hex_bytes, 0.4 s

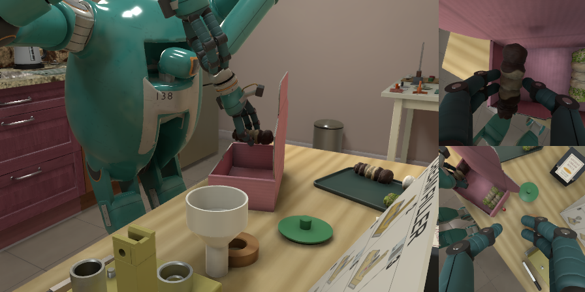R -13 67 721, 36 92 17, 42 0 -91, 28, tips 0 -23 145, 12 22 146, -12 22 146. L 85 283 1006, 42 87 24, -21 35 -91, 32, tips 0 24 145, 12 -25 147, -12 -25 146. Base. Camera 403, 0 30 95, 100 0 0

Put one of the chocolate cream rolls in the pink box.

800800800800800800C7E8008008008008008008008008007F1812868810801806DCD800800800800800800800800800800800800
